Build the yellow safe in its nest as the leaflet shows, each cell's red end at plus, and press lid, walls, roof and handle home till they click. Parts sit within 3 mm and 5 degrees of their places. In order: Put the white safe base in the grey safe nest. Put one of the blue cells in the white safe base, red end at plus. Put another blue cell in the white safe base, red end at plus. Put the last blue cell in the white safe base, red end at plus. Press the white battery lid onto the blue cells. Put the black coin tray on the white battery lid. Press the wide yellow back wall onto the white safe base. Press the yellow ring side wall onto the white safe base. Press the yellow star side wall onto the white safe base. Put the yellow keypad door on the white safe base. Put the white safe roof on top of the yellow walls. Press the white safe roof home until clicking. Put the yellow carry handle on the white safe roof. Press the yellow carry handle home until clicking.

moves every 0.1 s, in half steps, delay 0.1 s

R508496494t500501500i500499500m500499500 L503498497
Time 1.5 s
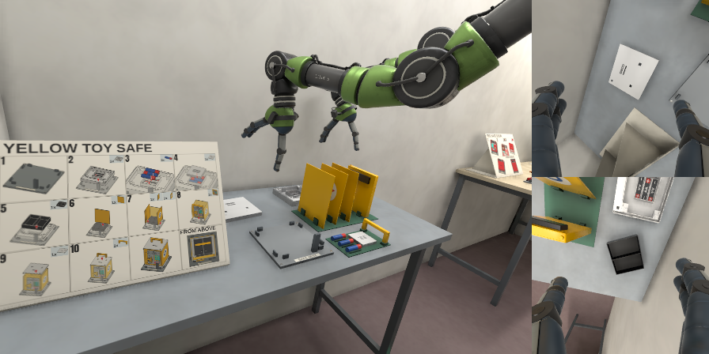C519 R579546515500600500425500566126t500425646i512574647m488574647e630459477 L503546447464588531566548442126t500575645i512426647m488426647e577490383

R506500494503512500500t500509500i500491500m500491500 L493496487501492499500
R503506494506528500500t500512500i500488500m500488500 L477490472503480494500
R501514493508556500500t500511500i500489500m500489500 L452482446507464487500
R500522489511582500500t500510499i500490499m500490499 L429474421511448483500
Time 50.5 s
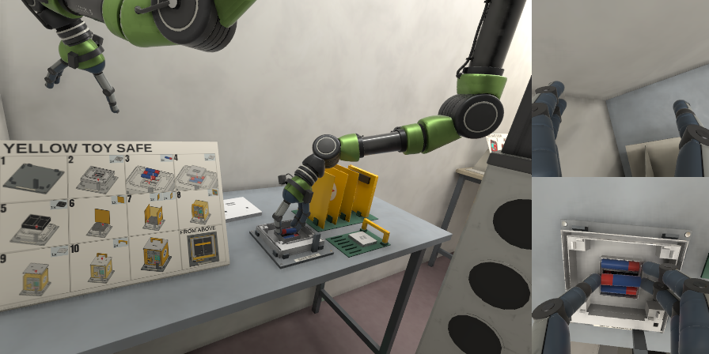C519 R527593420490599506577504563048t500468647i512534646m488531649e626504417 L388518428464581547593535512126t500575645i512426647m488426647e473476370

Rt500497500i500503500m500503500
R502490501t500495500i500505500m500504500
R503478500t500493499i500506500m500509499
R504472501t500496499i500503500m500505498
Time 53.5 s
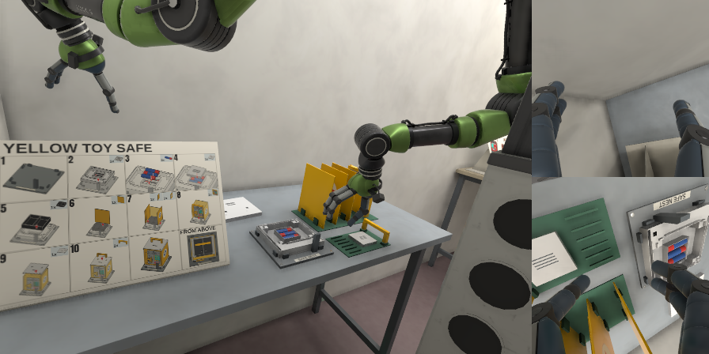C519 R567585426462592497419465453074t500454646i512545646m488545647e656498416 L388518428464581547593535512126t500575645i512426647m488426647e473476370

R552504500527380480500
R549506500527380480500
R549506500525380479500
R546510501525380479500
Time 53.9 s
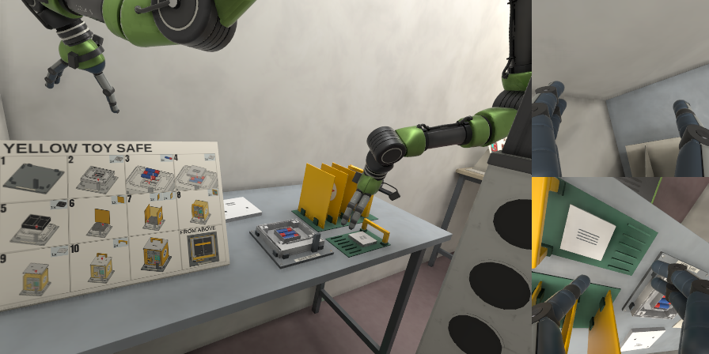C519 R575586426478597490467483407074t500454646i512545646m488545647e662495420 L388518428464581547593535512126t500575645i512426647m488426647e473476370

R546516501525382479500
R543524501524390480500
R534536500519414484500
R523544499513444489500
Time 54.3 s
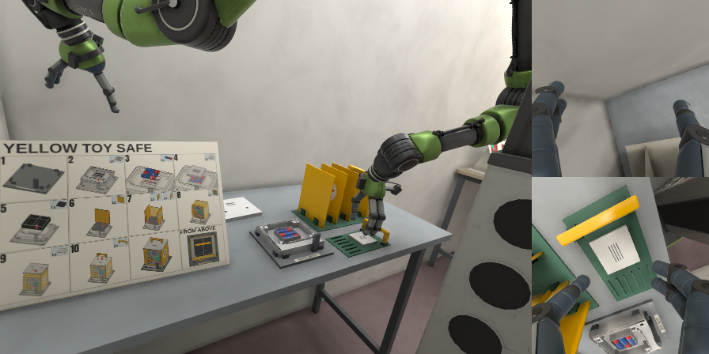C519 R582588427495600494525496403074t500454646i512545646m488545647e666493424 L388518428464581547593535512126t500575645i512426647m488426647e473476370

R513536499506472495500
hold
hold
hold
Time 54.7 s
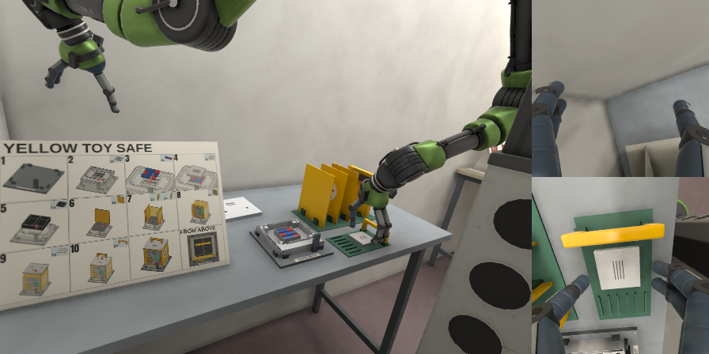C519 R585594427501600499548499412074t500454646i512545646m488545647e666493426 L388518428464581547593535512126t500575645i512426647m488426647e473476370

hold
R503518502t500505500i500495500m500495500
R505534503
R503534502i500495500m500495500
R502520501t500505500i500495500m500495500
